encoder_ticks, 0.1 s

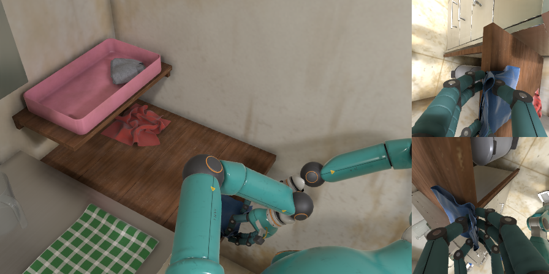R joints 90 63 -97 107 -64 17 -17, 464 -44 820, 11 73 -68, -56 -52 -65, 0, tips 0 -19 145, 12 -2 146, -12 -3 146. L joints 113 10 -106 91 -95 99 154, 403 27 824, 28 62 -74, 56 52 65, 1, tips 0 19 146, 12 0 146, -12 0 147. Torso joints 444. Base. Camera -221 311 1848, 70 -22 -68, -28 -96 2
3072,2760,940,3267,1323,2243,1854,0,0,-19,145,12,-2,146,-12,-3,146,3336,2158,841,3087,968,3174,3799,1,0,19,146,12,0,146,-12,0,147,444,0,0,2048

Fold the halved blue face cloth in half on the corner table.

3073,2758,939,3264,1323,2244,1855,3,0,-19,144,12,11,146,-12,12,146,3335,2160,840,3087,967,3172,3798,2,0,18,144,12,-12,146,-12,-12,146,444,0,0,2048
